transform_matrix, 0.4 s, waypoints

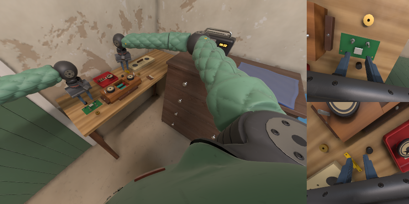R 925 -203 82, 4 0 -100, -1 100 0, 26. L 707 119 65, 0 0 -100, -37 93 0, 36. Base. Head -28 49. Camera 133 -38 544, 57 -32 -76, -48 -88 0
right matrix: -0.999 -0.010 0.043 0.925 -0.010 1.000 0.002 -0.203 -0.043 0.002 -0.999 0.082; gripper: 0.026
left matrix: -0.928 -0.373 0.002 0.707 -0.373 0.928 -0.002 0.119 -0.001 -0.002 -1.000 0.065; gripper: 0.036
base: 0.000 0.000 0.000
head: -0.497 0.848

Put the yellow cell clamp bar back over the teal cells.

right matrix: -0.927 -0.376 -0.003 0.976 -0.376 0.927 0.002 -0.228 0.002 0.003 -1.000 0.050
left matrix: -0.928 -0.373 0.001 0.707 -0.373 0.928 -0.002 0.119 0.000 -0.002 -1.000 0.065
